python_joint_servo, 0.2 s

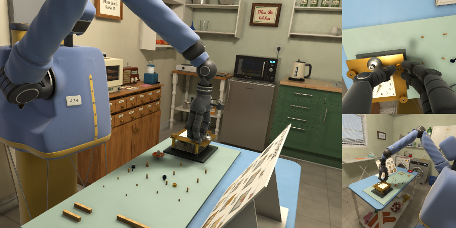R joints 141 -2 -131 104 -37 41 -71, 671 144 105, -1 -1 -100, -5 -100 1, 11, tips 0 -19 176, 15 15 178, -15 15 178. Torso joints 454. Base. Camera 1141 -782 472, -53 81 -26, 82 57 8
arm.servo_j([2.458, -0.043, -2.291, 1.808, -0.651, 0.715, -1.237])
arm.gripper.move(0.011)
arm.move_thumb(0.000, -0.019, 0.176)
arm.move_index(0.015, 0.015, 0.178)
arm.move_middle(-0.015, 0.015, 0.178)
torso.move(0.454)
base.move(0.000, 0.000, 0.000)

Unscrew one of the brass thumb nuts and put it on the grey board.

arm.servo_j([2.496, -0.076, -2.347, 1.819, -0.557, 0.723, -1.648])
arm.gripper.move(0.000)
arm.move_thumb(0.000, -0.012, 0.174)
arm.move_index(0.015, 0.010, 0.176)
arm.move_middle(-0.015, 0.009, 0.177)
